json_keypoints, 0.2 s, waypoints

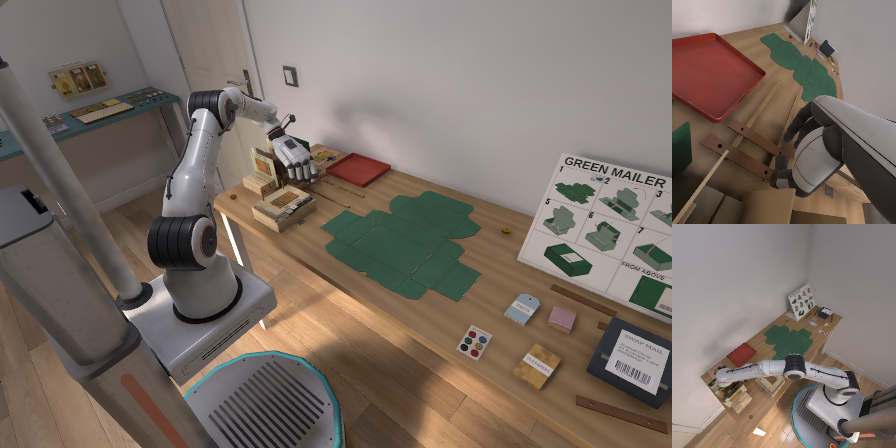R 642 270 26, 0 0 -100, -3 -100 0, 15, tips 24 41 155, 25 92 156, 9 62 105, -14 57 94, -31 55 85. Base. Camera -144 -701 749, 55 58 -60, 66 -74 -10
{"arm": {"points": [641.8, 270.1, 145.5, 642.6, 287.3, 25.5, 641.5, 252.0, 25.6], "thumb": [24.4, 40.7, 154.6], "index": [24.5, 92.4, 156.3], "middle": [9.1, 62.1, 105.2], "ring": [-13.9, 57.3, 93.8], "little": [-30.5, 55.1, 85.0]}, "base": [0.0, 0.0, 0.000]}

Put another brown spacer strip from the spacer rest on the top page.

{"arm": {"points": [642.1, 271.6, 141.5, 642.5, 287.1, 21.2, 641.4, 252.1, 21.8], "thumb": [24.6, 40.8, 154.6], "index": [24.3, 91.8, 156.4], "middle": [8.2, 62.2, 105.1], "ring": [-14.7, 57.3, 94.1], "little": [-30.3, 55.1, 85.2]}}
